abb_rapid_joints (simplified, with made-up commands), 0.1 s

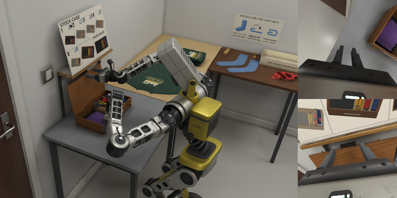R joints 119 -6 -124 75 33 -53 113, 650 100 286, 98 18 -13, 18 -98 -1, 75. L joints 116 82 -96 134 89 -98 78, 341 328 164, 26 14 -96, 46 -89 0, 25. Torso joints 322. Base. Camera -529 1288 1199, 45 -71 -55, -82 -57 6
T_ROB_R: MoveAbsJ [119.3,-6.3,-123.6,74.5,33.2,-53.1,112.9], v10, fine, tool0;
T_ROB_R: g_MoveTo 74.6;
T_ROB_L: MoveAbsJ [116.2,82.2,-96.3,134.3,89.3,-98.4,78.0], v10, fine, tool0;
T_ROB_L: g_MoveTo 25.3;
Set_torso [321.8];
Set_base [0.0,0.0,0.0];

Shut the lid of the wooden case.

T_ROB_R: MoveAbsJ [115.1,-7.3,-121.8,67.4,32.3,-50.3,108.8], v300, fine, tool0;
